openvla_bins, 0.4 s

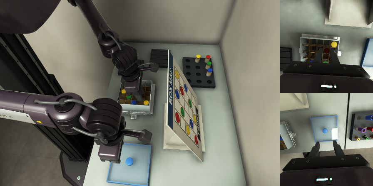R -65 174 579, 5 59 81, -11 81 -58, 46. L 2 9 784, 25 59 77, -12 80 -58, 25. Base. Camera 708, -5 -59 -80

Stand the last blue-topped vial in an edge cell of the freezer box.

128 128 128 128 128 128 106 154 84 140 128 128 128 59 128 128 128
